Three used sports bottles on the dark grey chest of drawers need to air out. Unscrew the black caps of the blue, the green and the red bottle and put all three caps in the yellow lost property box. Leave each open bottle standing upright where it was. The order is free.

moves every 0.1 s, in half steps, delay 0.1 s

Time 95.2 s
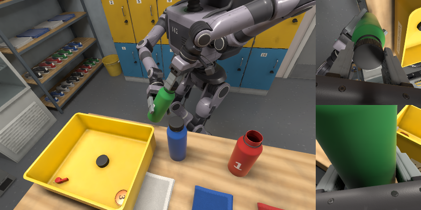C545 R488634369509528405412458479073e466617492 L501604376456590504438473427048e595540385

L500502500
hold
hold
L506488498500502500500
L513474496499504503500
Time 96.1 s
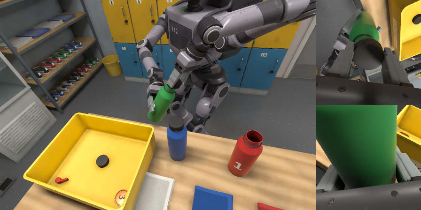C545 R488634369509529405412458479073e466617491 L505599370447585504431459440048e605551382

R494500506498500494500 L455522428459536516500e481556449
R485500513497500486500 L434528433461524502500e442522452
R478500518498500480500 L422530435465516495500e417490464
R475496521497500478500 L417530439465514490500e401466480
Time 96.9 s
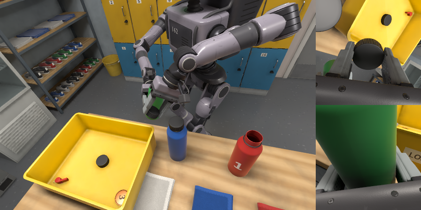C545 R481634375516523404404481480073e458618500 L476610342447582480417445494048e570550371

R473498526498500473500 L393536430463516483500e363528499
R477498520499500477500 L393536432464514480500e367552500
R485498513499498485500 L401544436467512482500e373566506
R494498506499498492500 L415560446470510485500e391580507
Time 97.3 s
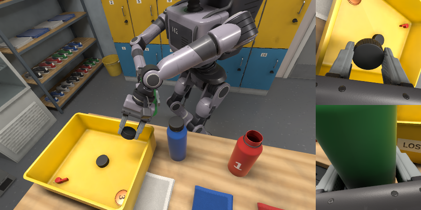C545 R475633380519518404402498480073e453614505 L454618326455582464411458517048e542559371

R498500501499500498500 L442560464477506489500e429580501
L472536484
hold
L497498505
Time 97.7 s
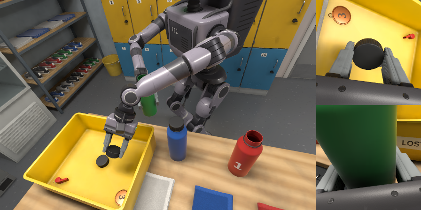C545 R475634380520517404402500480073e453614505 L445628319459579455409467525048e533570371

hold
R500498500
L498506501
Re496506501 L499512503e500510500
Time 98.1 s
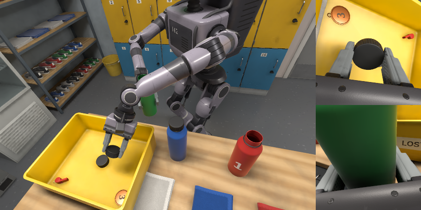C545 R475633381520517404402500480073e453614505 L445627320459579455409467525048e533570371

Re496510501 L499518503e502518499
Re494514502 L500522500e502524499
R500496500e494514502 L500528500e500530500
R500498500e494518500 L500534500e500534500
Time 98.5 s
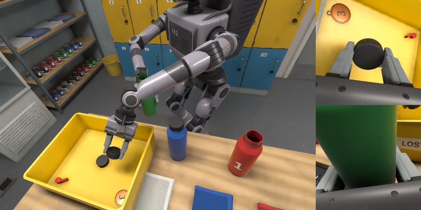C545 R475633381520517404402500480073e452616505 L445632320459579455409467525048e533575371

Re494516500 L500538500e500536500
Re494516500 L500540500e500536500
Re494516500 L500542500e500538500
Re494514500 L500542500e500538500
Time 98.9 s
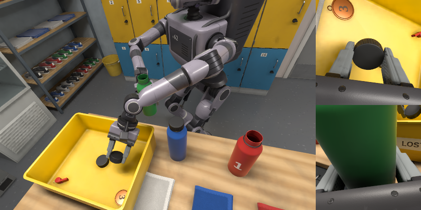C545 R475633381520518404402500480073e451620505 L444640320459579455409467525048e533583371

Re494514500 L500540500e500538500
Re496512499 L500536500e500538500
Re496512499 L500534500e502538499
Re496512499 L500530500e502534499
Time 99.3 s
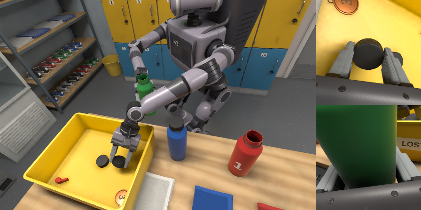C545 R475633381520517404402500480073e450623505 L445649320459579455409467525048e533591371

Re497510499 L500524500e503530501
R500500500e497506499 L500518500e501522502
L500512500e501514502
hold
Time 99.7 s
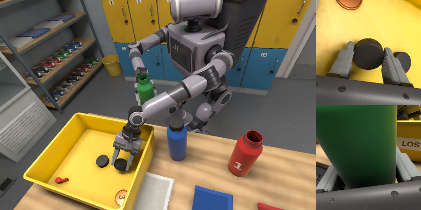C545 R475633381520517404402500480073e449624505 L444654320459579455409467525048e533596372

hold
hold
L500502500500500500516
hold
L500502500
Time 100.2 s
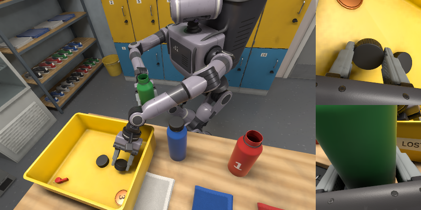C545 R475633381520517404402500480073e449624505 L444654320459579455409467525048e533596372

hold
hold
hold
L500486500
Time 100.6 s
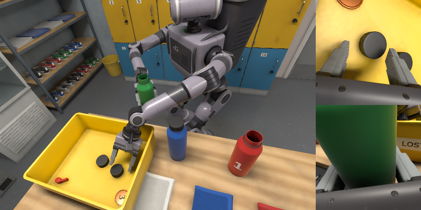C545 R475633381520517404402500480073e449624505 L444654320459579455409467525064e533596372

L501460502
L503434509499504498500
L508420525499510498500
L518418547501516496509
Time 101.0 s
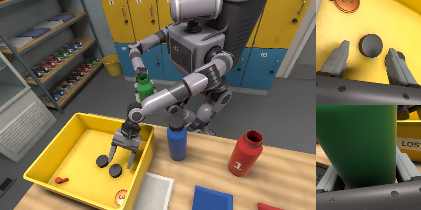C545 R475633381520517404402500480073e449624505 L445644321458579455409468527064e535590372

R500500500 L528420571500526494500e559452495
L533420588500534494500e570456494
L536418596502538493500e568462496
L534416596503540495500
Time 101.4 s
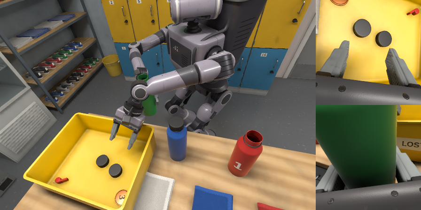C545 R475633381520517404402500479073e449624505 L451627337453581464416471545073e549581372

L534416596502542499500
L535416598500542500500
L535416600498542501500
L537422599495542497500
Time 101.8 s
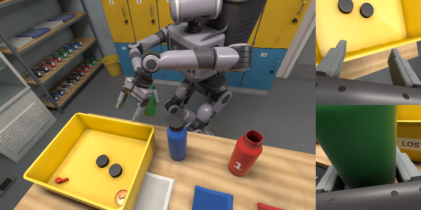C545 R475633381520517404402500479073e449624505 L458609357445581479433472568073e560575373

L544428601492542494500e530486507
L551440603487542487500
L559458601480538479500
L556480587479532473500
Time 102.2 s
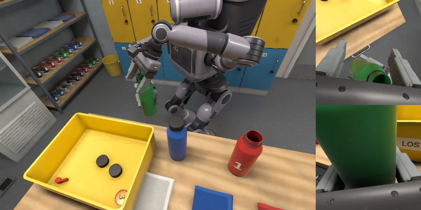C545 R475633381520517404402500480073e449624505 L468595378446583490455482587073e566570376

L542504564479524473500
L518526534485514480500
L496542512494506489500
L485544499
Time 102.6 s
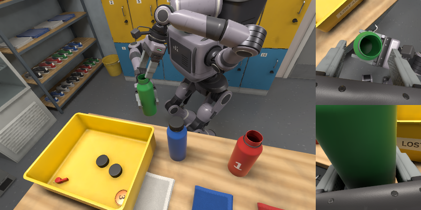C545 R475633381520517404402500480073e449624505 L475596390458590485467500594073e565567379

L485534494e488512489
L491520497500500500493
L496508499
L498502501500500500493
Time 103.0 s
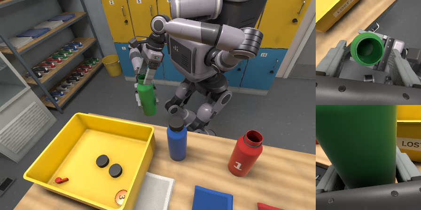C545 R475633381520517404402500480073e449624505 L472603389459590485468500595073e563568378

L500500500
hold
hold
L500500500
L500500500500500500493
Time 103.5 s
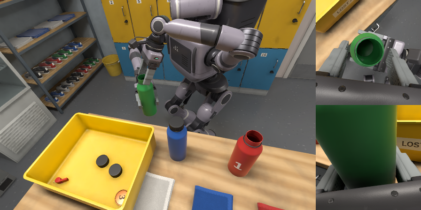C545 R475633381520517404402500480073e449624505 L472603389459590486468500595066e563568378

hold
L500500500500500500493
hold
L500500500500500500493
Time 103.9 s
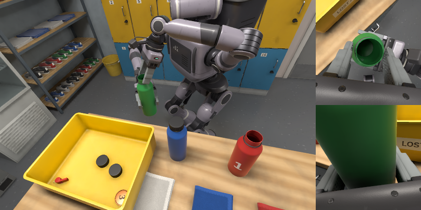C545 R475633381520517404402500480073e449624505 L472603389459590486468500595052e563568378

hold
L500500500500500500493
hold
hold
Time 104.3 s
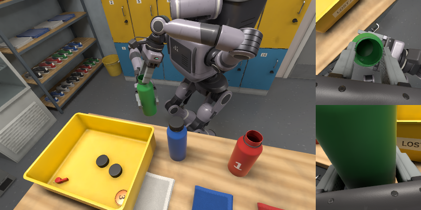C545 R475633381520518404402500480073e449624505 L472603389459590486468500595042e563568378

hold
L500500500500500500493
hold
hold
R500500500500500500521
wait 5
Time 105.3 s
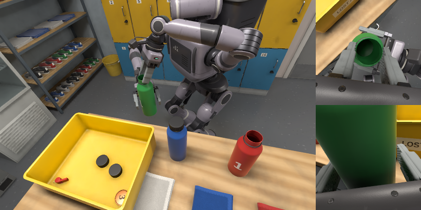C545 R475633381520518404402500480094e449624505 L472603389459590486468500595042e563568378

R497498516
R491492543
R487488568 L511500490500494500500
R485486581 L535500472501486497500
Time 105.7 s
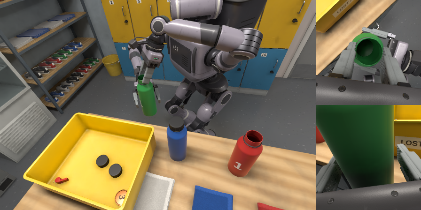C545 R473632386520518404402500480094e445627512 L472603389459590486467500594042e564569377

R487486576e470502575 L560502453501478497500
R490488560 L573502440503470497500
R494494538 L581504433503466497500
L583504432503466495500e559534480
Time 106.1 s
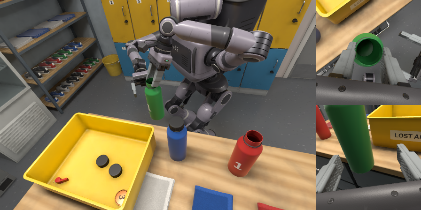C545 R471630401520517404402500480094e441628524 L485603379463591480451499587042e576573374

L583504432501466496500e555538482
L583502432499466498500e554540484
L585502432499466498500
L583502432499466498500
